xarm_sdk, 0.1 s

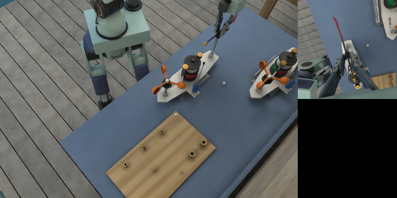R 257 422 234, 0 0 -100, 91 42 0, 18. Base. Camera 867 -96 1004, -45 15 -88, 31 95 0
arm.set_servo_cartesian([256.5, 422.0, 234.0, 179.8, -0.1, 114.9])
arm.set_gripper_position(112)
base.move(0.0, 0.0, 0.0)

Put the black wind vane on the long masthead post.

arm.set_servo_cartesian([256.6, 422.2, 234.4, 179.8, -0.1, 114.9])
arm.set_gripper_position(171)
base.move(0.0, 0.1, 0.0)
